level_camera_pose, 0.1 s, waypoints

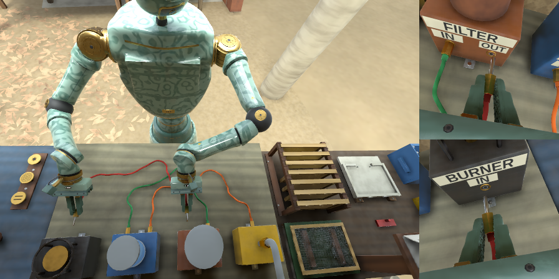R -396 796 142, 4 72 -69, -100 0 -5, 13. L 0 787 160, 6 72 -69, -100 0 -9, 13. Base. Camera 1690, 10 86 51, 99 -11 0
R401699286504572431400500495013 L500697290506572431400500491013 B500500500

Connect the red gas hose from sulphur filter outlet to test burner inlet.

R401700285503572431400500495000 L500698290506572431400500491000
